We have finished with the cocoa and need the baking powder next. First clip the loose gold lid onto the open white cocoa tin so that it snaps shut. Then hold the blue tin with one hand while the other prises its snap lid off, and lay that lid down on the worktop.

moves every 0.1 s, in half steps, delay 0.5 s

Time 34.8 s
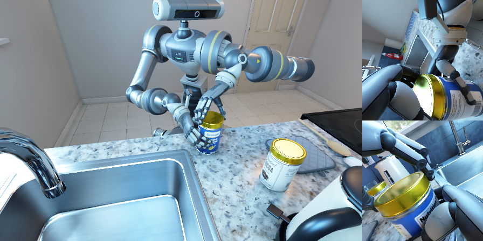C533 R524588374591534475474500403070t513497605i518579605m503580605r489582602l476578591e440595464 L523573375513589456594502533078t512505604i518414604m503415606r490415602l477416588e613546426

L498482499
Rt501541498i499477499m500483498 L498476499
L500476500500500500500i498528504m502520499r501506501
Rt500542498i499475499l500498501 L498472499502500496500
L498468499501500494500
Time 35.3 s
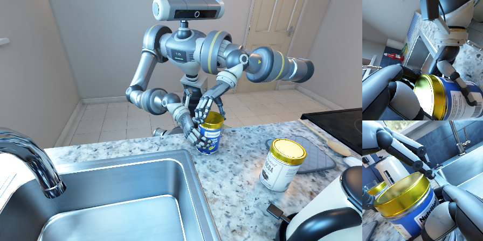C533 R524587374591534475474499403071t513497605i518580605m503581606r490582602l477578591e440595464 L524572375510589456594506533079t512505604i518412605m503415606r489419602l477419589e613548427

L499472502t500454497i498529504r501504500
Rt500541498i500476499 L500486500501500498500
hold
L500500500t500454497r501502500
Lr501501500
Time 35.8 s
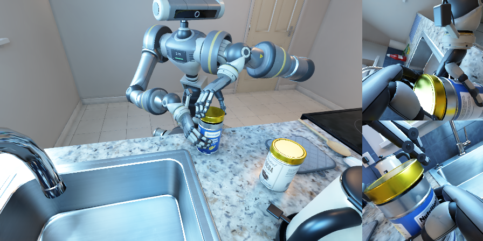C533 R524588374591534475474500403071t513497605i517580605m503581605r490582602l477578591e440595464 L523564375512589456594504533080t514505605i518411604m502415606r489420602l477419589e612544425

Rt499521502i500488501m500491500r500497500l500499500 L510498503499498502500
Rt501500500i500500501m500499500r500499500l499500500 L529494504498498504500
Rt500499500i500501500m500501500r500501500l500501500 L553490507496498507500r500503501e528548542
L575490512495496509500e529570560
Rr500501500 L590496518496496507500t501455497r500505501e529582574
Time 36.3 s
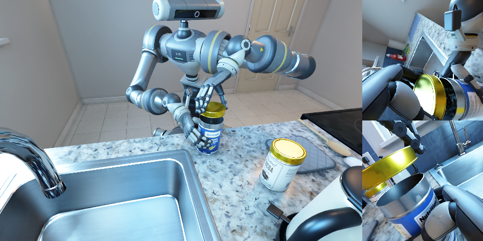C533 R524588374591534475474500403071t513497605i518580605m503581605r490582602l477578591e440595464 L523562375513589456594503533080t513505604i518411604m503415606r489420602l477419589e612543424

Rt500502501i499500500m500501500r500501500l500501500 L595504518496496507500r500506500e520588578
Rt501500500i500503500m500503500r500503500l500503499 L591524520498496504500
Rt501496499i500505500m500508500r500507500l500507497 L581544522
Rt501500500m500503500r500503500l500504498 L561564521500500496500m502520499r501500500
Rt500496499i500506499m500504500r500505499l500507496 L540584519502502492500
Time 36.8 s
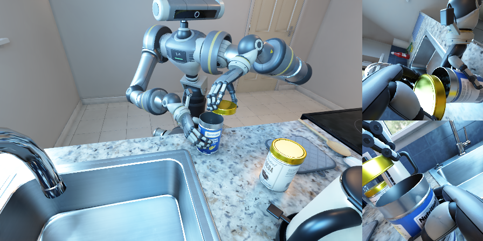C533 R524588374591534475474500403077t513493604i518582604m503582606r490583602l477579590e440596464 L537561377509588454593509535080t512505604i518412604m503415606r489420602l477419589e618559438

Rt500499500i500503499m500500499r500501500l500504498 L522594514509502491500
Rt499495498i500505499m500504499r500505498 L511596510515504492500r500504501
Rt499493496i500507497m500507497r500507497l500505497 L506588505516504495500
Rt499492495i500506497m500508496r500507496l499508495 L503572504r500506501e501506528
Rt500495497 L499554502
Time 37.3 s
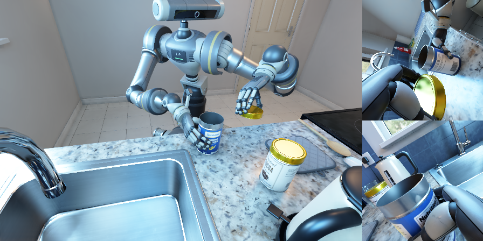C533 R524587374591534475474500403081t513490603i518588604m503588606r489588602l477583588e440596464 L558572383509588453592510537080t512506604i518412604m503415606r489420602l477419589e619579460

Ri500500499l500503497 L500536500
Rt500501500l500502498 L500524500t500477502i498514503m501510500r500502500
Rt500501500l500502498 L500514500t500499500i500501500m499500500r500499500
Rl499502498 Lt500501500i500499500m500499500
Rt500501500 L500502500r500499500l500499499
